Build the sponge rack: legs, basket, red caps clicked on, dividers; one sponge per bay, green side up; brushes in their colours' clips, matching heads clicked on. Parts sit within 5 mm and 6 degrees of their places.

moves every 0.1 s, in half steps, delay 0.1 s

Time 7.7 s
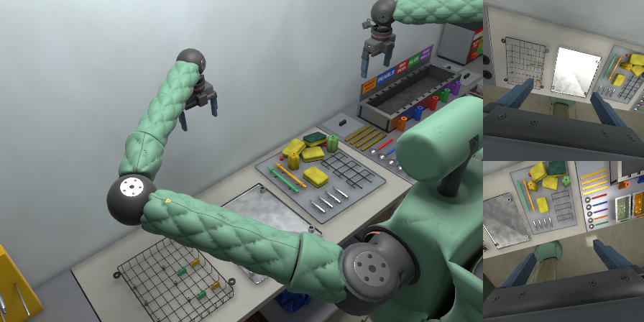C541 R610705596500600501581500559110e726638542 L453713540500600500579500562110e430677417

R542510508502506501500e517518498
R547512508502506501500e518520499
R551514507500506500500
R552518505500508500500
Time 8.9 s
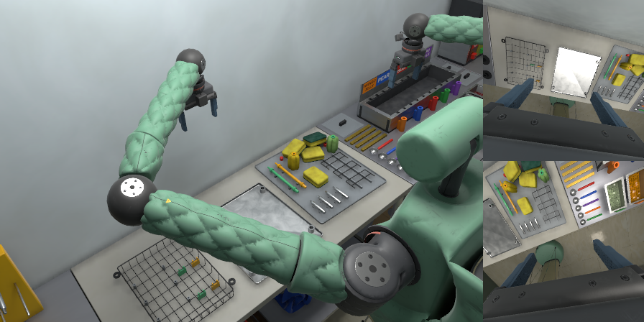C541 R640723600496600499588504548110e750663535 L453713540500600500579500562110e429677417

R525550491497502500500e517566514
R519550489499500502500e512564514
R513552487496500502500e508572519
R503550487496498502500e506582525
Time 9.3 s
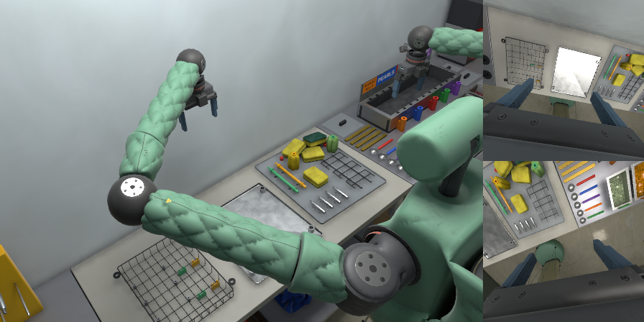C541 R644734599495600497589506546110e756676535 L453713540500600500579500562110e429677417

R494552485e501594531
R487552485499496502500e497598533
R481552482499494502500e489600537
R475548483499494502500e485602539
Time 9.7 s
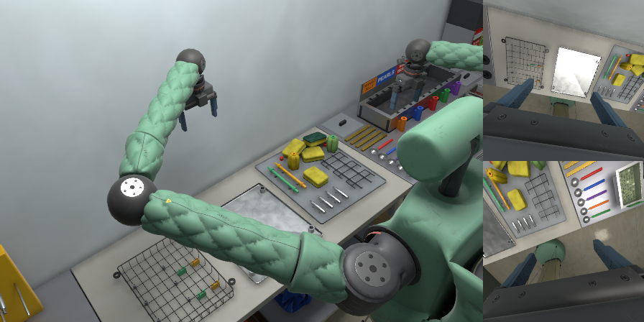C541 R643746597493600495587508548110e757689537 L453713540500600500579500562110e429677417

R469544481499492502500e478598541
R462540480499492502500e473592545
R458540480500492500500
R455534480500490500500
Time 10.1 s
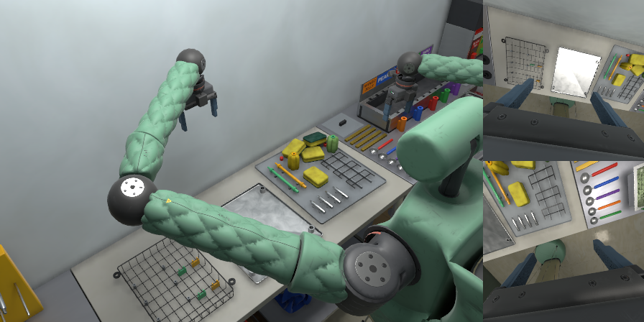C541 R635757594493600493585510552110e755704543 L453713540500600500579500562110e429677417

R453532479500490500500e461574543 Le503504515
R452528477503490500500e457564542
R444524477504488501500e453564544
R444522477503488500500e450558545
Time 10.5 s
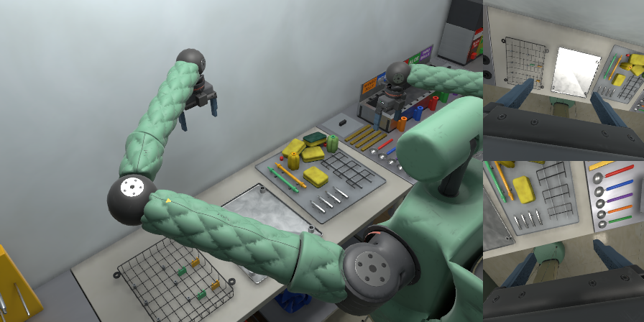C541 R625764590494600494580509559110e749716550 L453713540500600500579500562110e429677417

R450518479503488500500e454546540
R453514479504488498500e455538538
R453510479504490498500e452534539
R455506480504490498500e450532537
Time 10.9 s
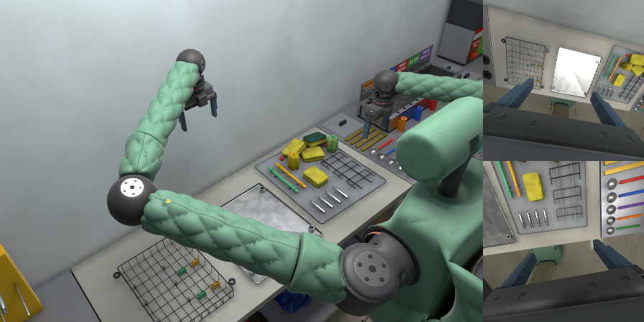C541 R615768586495600495575507566110e741724557 L453713540500600500579500562110e429677417

R458506480504490501500e455530531
R461504482504490501500e457524530
R465502483504492498500e459518529
R467500484504492498500e454518530
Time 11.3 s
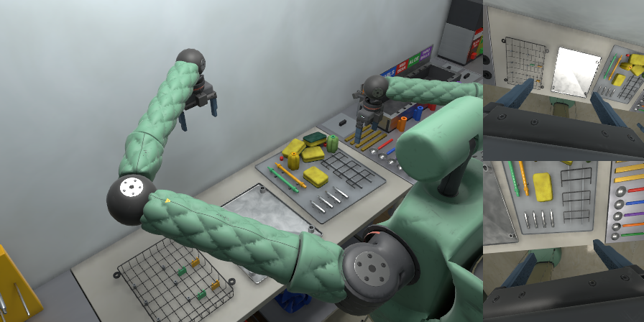C541 R606770583496600498570504571110e733728563 L453713540500600500579500562110e429677417

R471500485504494498500e459512526
R475500486504494498500
R479498488503494500500
R483498489503496500500
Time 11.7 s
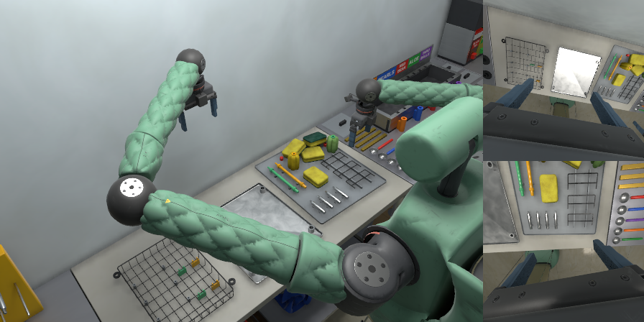C541 R600771580497600501566501575110e727730567 L453713540500600500579500562110e430677417

R486496489503496500500e476508514
R491496493e480500512
R494496495e485506509
R498498496e487506507
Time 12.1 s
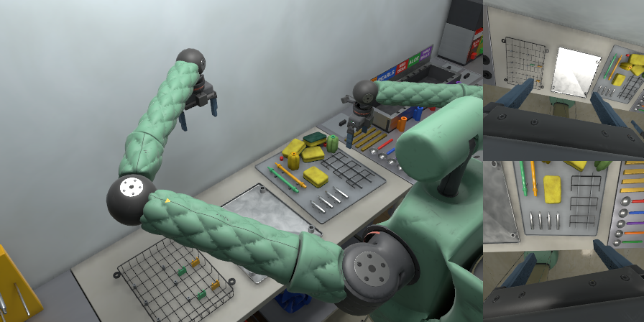C541 R597771579497600502565500576110e724730569 L453713540500600500579500562110e430677417

Re488508506
hold
hold
hold
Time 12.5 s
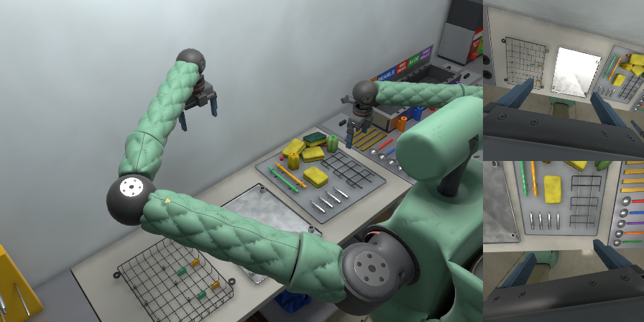C541 R597771579497600502565500576110e724730569 L453713540500600500579500562110e430677417

hold
R499496494
R498494493
hold
R498494496
hold
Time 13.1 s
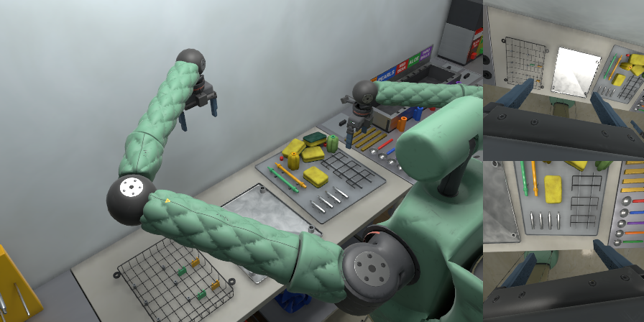C541 R597770579497600502565500576110e723730569 L453713540500600500579500562110e429677417

hold
L513520477500502500500
L526544457500504500500
R501496496 L532562439500506500500
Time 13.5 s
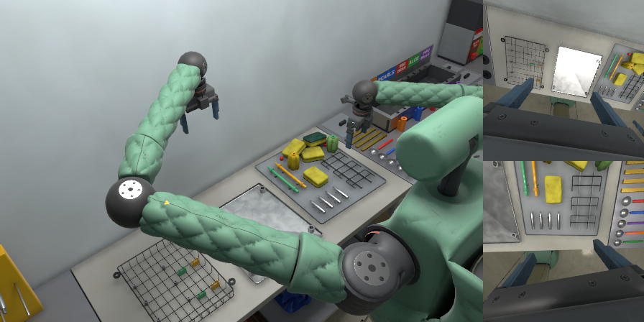C541 R596770579497600502565500576110e723730569 L455716538500600500579500561110e429678415

L536568431500508500500
L541578425500508500500e483538456
L540576430501508498500e486534459
L540574430501508498500e488534460
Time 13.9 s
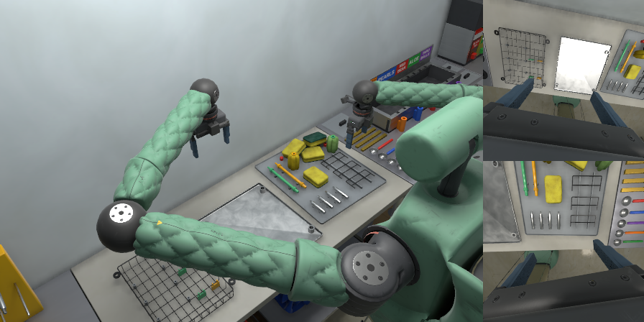C541 R597770578497600502565500576110e723730569 L463732524499600500583501556110e425685404

L541576428498508499500
L541576428498508499500
L540576430500508500500
L538576428501508498500
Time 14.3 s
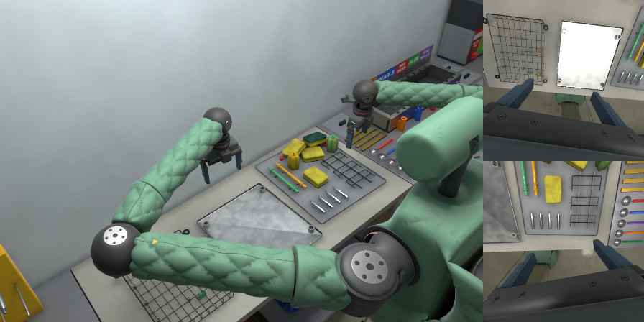C541 R597770579497600502565500576110e723730569 L472749509500600500586500551110e422692394

L539576427501508498500e496536466
L541576428500508500500
L540574430500508500500
L533562442498506499500
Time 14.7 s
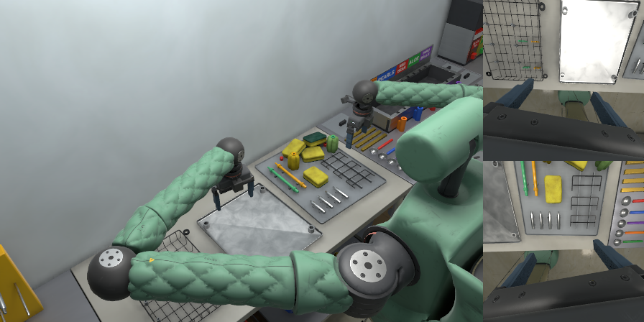C541 R597770578497600502565500576110e723730569 L480766494499600500589500546110e421700384

L524546456498504499500
L514524475
hold
hold
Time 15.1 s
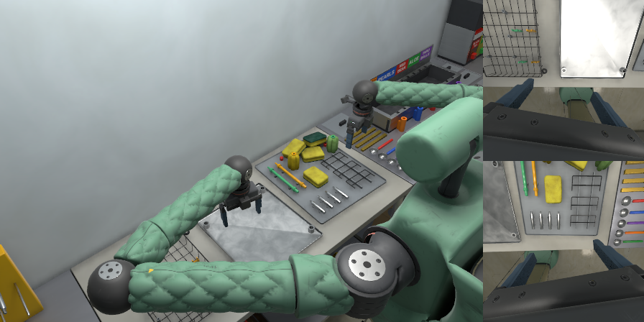C541 R597770579497600502565500576110e723731569 L485774487500600500590500544110e420705379

hold
hold
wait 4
L498496493
hold
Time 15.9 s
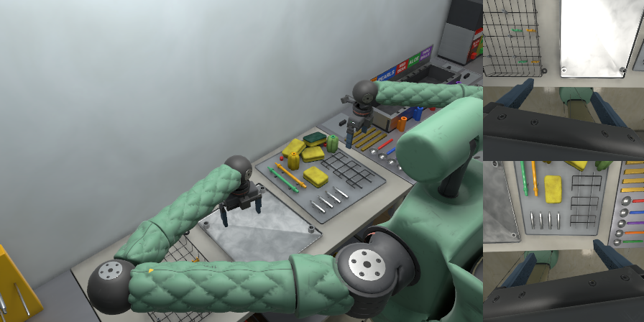C541 R597770579497600502565500576110e723731569 L485774487500600500590500544110e420705379

hold
hold
R484522488500502500460
R466550476500506500460
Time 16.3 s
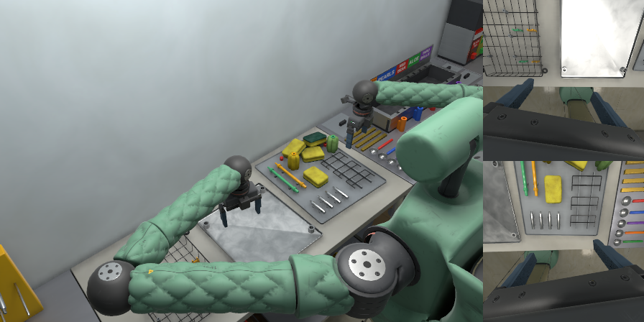C541 R596770579497600502565500576110e723731569 L484774486500600500590500544110e420705378

R451572469500510500460
R445580467501510498460
R443586463500510497460
R444586461498512499468e435556518
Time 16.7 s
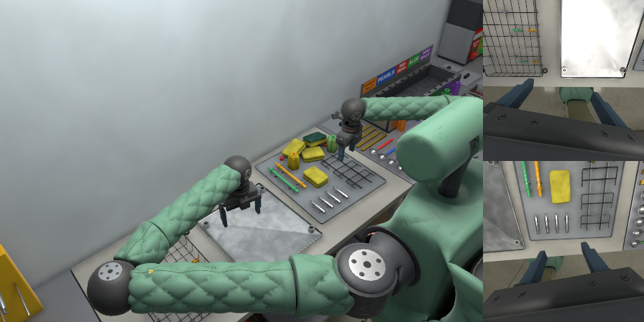C541 R586787572499600502570500572056e714740573 L484774486500600500590500544110e420705378

R444588461500512500500
R443588463500512500500
R444588461500512500500
R444586464500510500500
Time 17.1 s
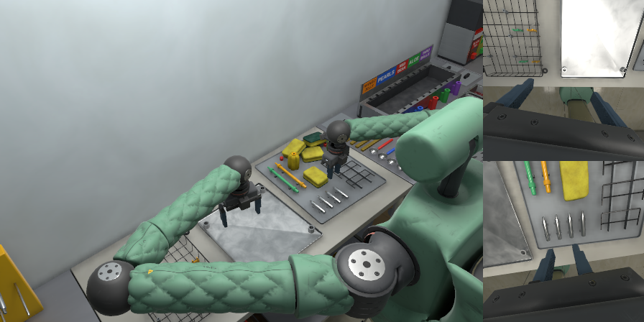C541 R573806565499600501576500565034e701752575 L484774486500600500590500544110e420705378

R446586465500510500500
R449584468500510500500
R467574477500506500500
R487560490e477528494
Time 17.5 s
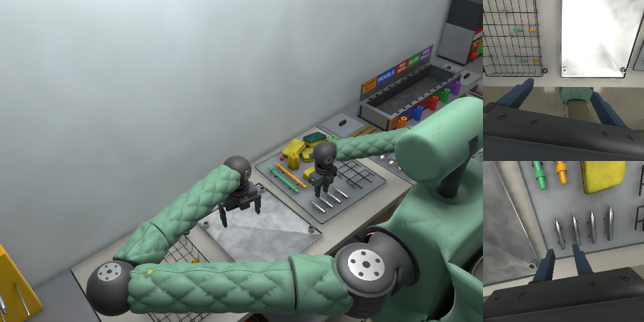C541 R562825558500600500580500559034e688765575 L484774486500600500590500544110e420705378

R500532497
hold
hold
hold
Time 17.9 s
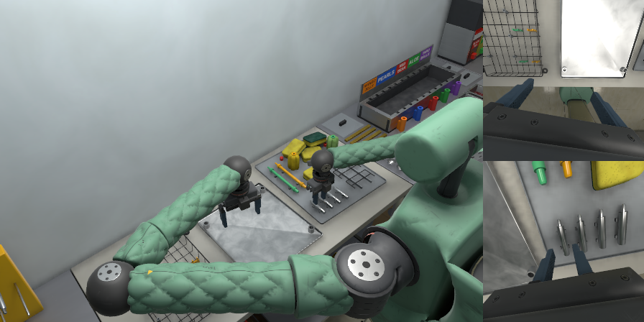C541 R561832557500600501581500559034e686769574 L484774486500600500590500544110e420705378

hold
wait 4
R503498500500502500500
hold
R503498500
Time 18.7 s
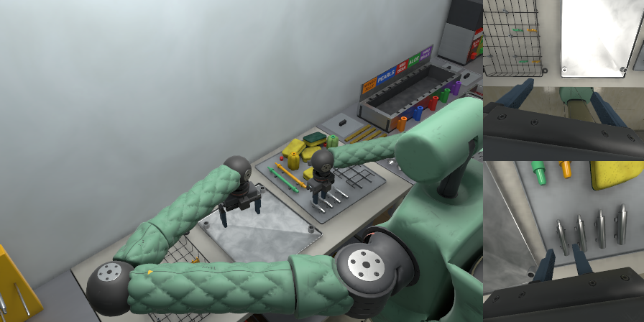C541 R561832557500600501581500559034e686769574 L484774486500600500590500544110e420705378

hold
hold
R501516498
R500536497
R501540496
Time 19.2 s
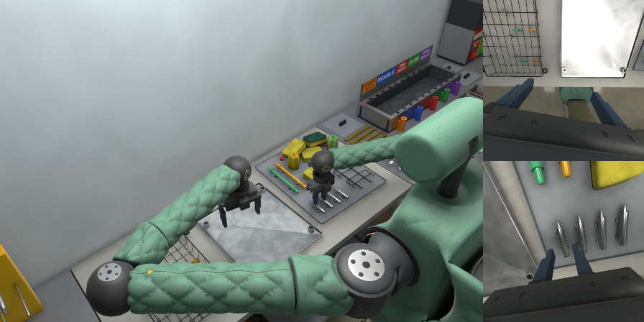C541 R561834558500600500581500558034e686769573 L484774486500600500590500544110e420705378

R501536498
R501530498
R501524498
R501512498
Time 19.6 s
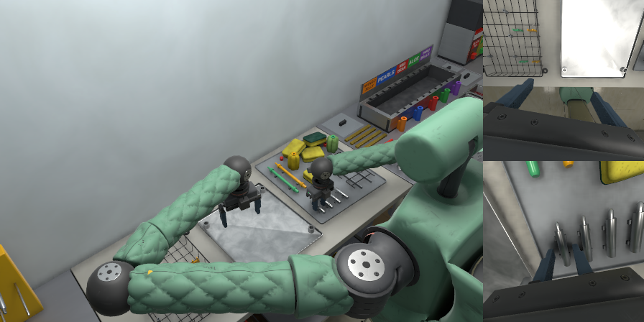C541 R561842557500600500581500558034e686773572 L484774486500600500590500544110e420705378

R501504498
hold
R501498498500500500466
hold
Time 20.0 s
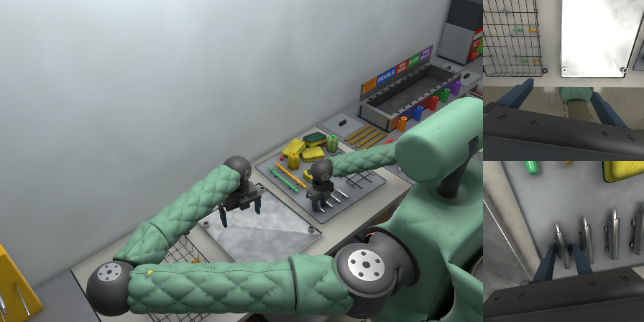C541 R561844557500600500581500558034e686774571 L484774486500600500590500544110e420705378

hold
hold
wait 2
R502470501503500502500 L516500518500510500460e500496538
R500442503509500507500e505478509 L532502543500522500460
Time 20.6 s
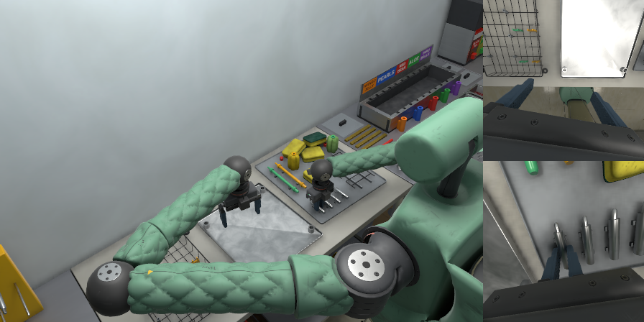C541 R561844557500600500581500558015e686774571 L484774486500600500590500544110e420705378

R497432508527498521500 L545502563502530501460
R491434511546498536500 L553504572502536501460
R486438512557498544500 L557508573500538500469
R476438512558498545500 L556504571500538500500
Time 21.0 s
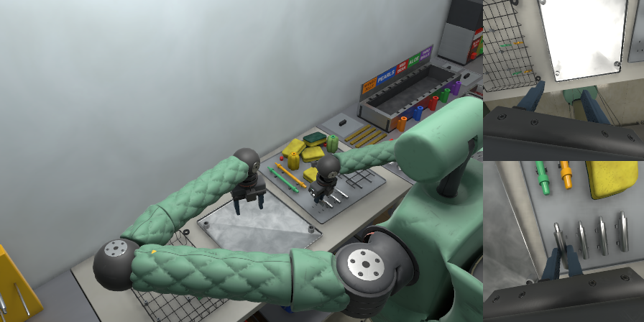C541 R560831559486597520581500559015e692769572 L492775498500600500597500524070e421704396

R463442512560498547500e514522483 L553504572500538500500
R453448511561498545500e498534483 L550506572500536500500e524504602
R447448512563498546500e488544480 L552506573503538500500e528504601
R447448509560498547500e483552476 L552506573503538500500e530506595
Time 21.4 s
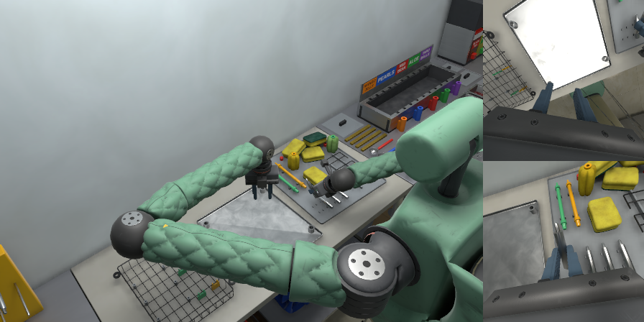C541 R553819562456570557580501561015e696773568 L504777514500600499600500496040e425705418

R447446507560498547500e476554476 L553504572500538500500
R452448503560498544500e470554477 L551504571500536500500
R460456499552498538500e469546481 L553504572503536500500
R471468498539500528500e473534486 L550506569503536500500
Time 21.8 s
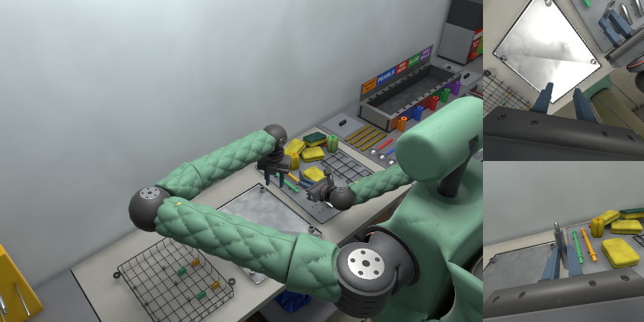C541 R542808564440522577579501562015e693783563 L516778531500600499595500468040e433705438

R482480496522500517500 L553504572502538501500
L551504571500538500500
L553504572500538500500
L553506572503538500500
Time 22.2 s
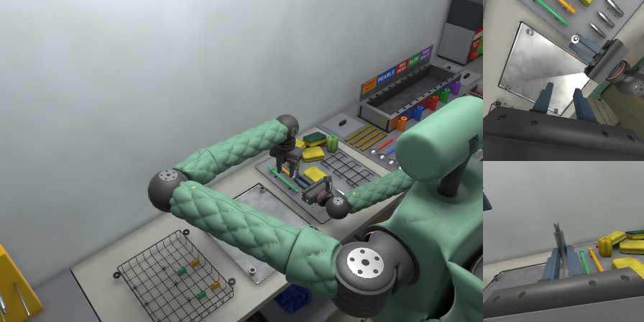C541 R538804565438500578578500562015e690787561 L527780547500600500582500443040e442707455

R498498496 L550516567503534500500e551518568
L541530558503530500500e549524561
R498496496 L524550534502520501500e537534544
L509566512500508500500e520546520
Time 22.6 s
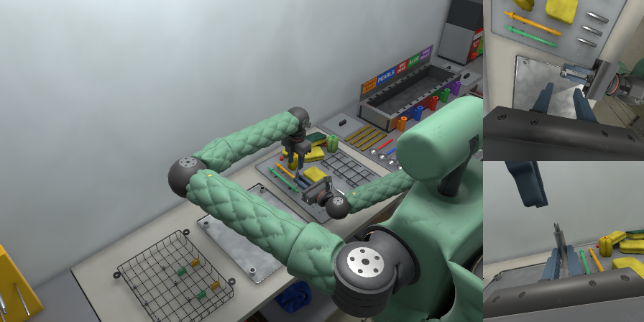C541 R538804564438500578578500562015e690788561 L537785562500600500565500424040e453710470

L500568500e511546511
L498554496503500500460
L501536493
L500508497
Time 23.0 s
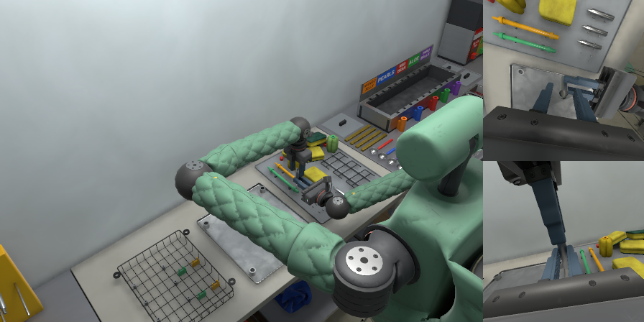C541 R538804564438500578578500562015e690788561 L538799564500600500562500421040e455717472

hold
hold
L500496497
hold
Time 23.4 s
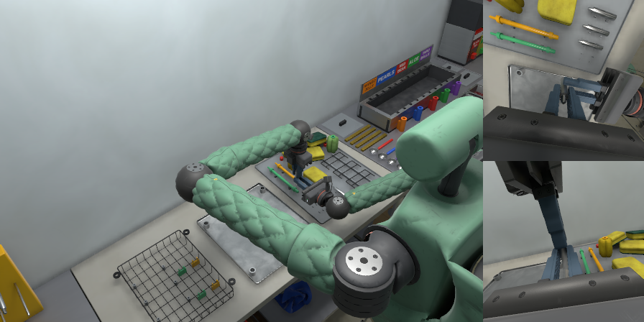C541 R538804564438500578578500562015e690788561 L538800564500600501562501422015e455718472

hold
hold
hold
R498498496
L500494497
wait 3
R500498497501500498523
hold
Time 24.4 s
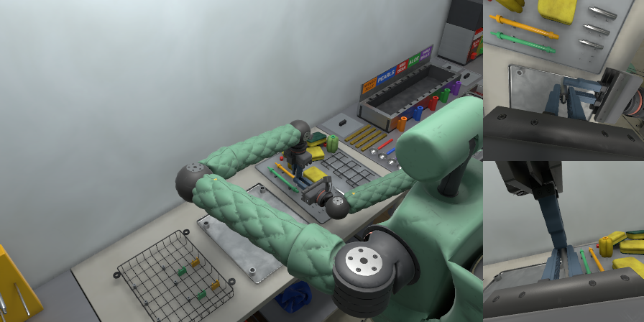C541 R538804564438500578578501562015e689788561 L538800564500600501562501421015e455718472

hold
hold
R508498486 L500498497
R524498466
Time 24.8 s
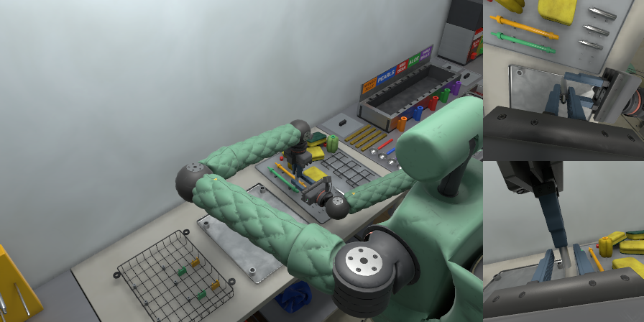C541 R538804564438500578578500562038e689788561 L538800564500600501562501422015e455718472

R539504457491500493500e525494494 L488502506
R548512464475500483500e532478502 L468512521
R546522483462500473496e530462513 L446522537
R539532502453502463500e523454523 L432530548
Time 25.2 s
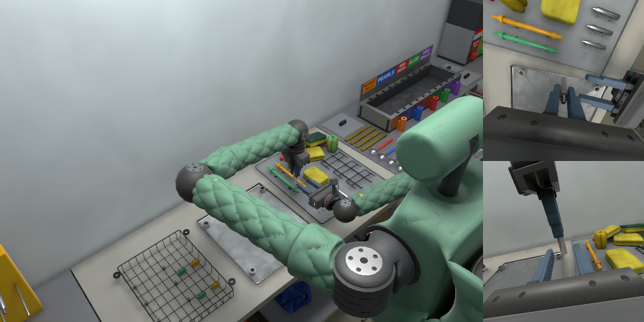C541 R545806558438510578578500562038e695786560 L535801566500600501562501422015e455719472

R535534514446502458500e515444529 L424532555
R536536513443502456500e511444531 L421534555
R539534512443502456500e505442532 L421532555
R541532509445502457500e499446530 L425530553
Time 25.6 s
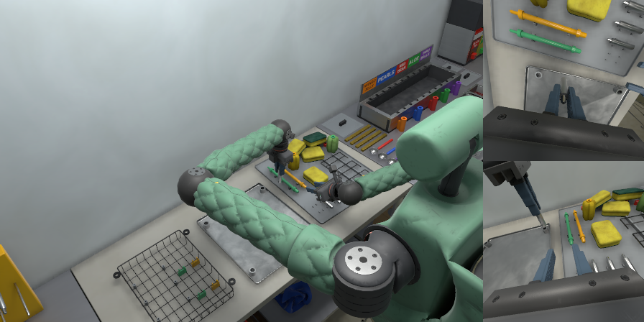C541 R553814560449555566579501561034e699776565 L520809578500600500562500422015e456723472

R544528509442502457500e496450528 L432532548
R542528508442502457500e489462524 L458540531501500498500
R542526508442502454500e480472522 L482538514
R543526506442502454500e475482519 L494522501
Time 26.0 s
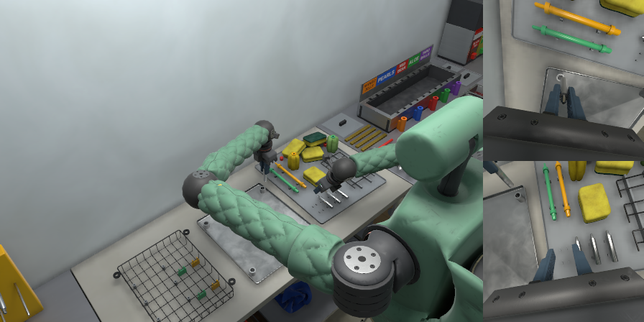C541 R562821562473589536580501559034e700765571 L506817588501600500562500422015e459728474

R538528504447502461500e472494513 L498504496502500501500
R524538501466500476500e478508506
R511542499486500489500e483516499
R505526496 L502494497
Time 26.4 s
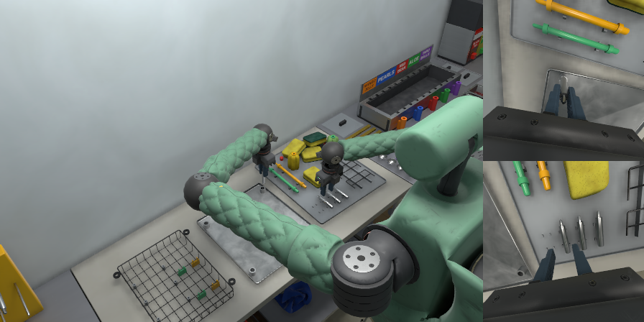C541 R570828564498600502581500559034e696763573 L505820589500600501562500422015e459730474

R500506497
hold
hold
hold
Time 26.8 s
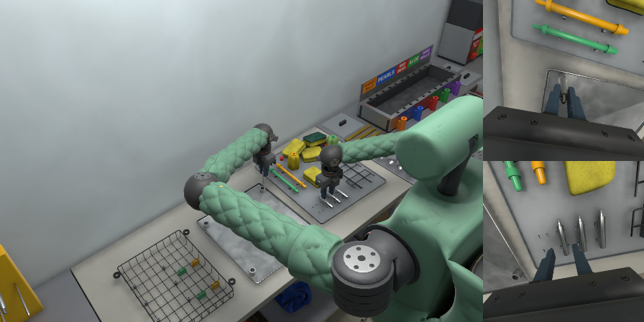C541 R570832564500600500581500559034e696764573 L505820589500600501562500422015e459730474

hold
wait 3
R501516496 L492510491
R501536496 L485524486
R501542496 L488526486
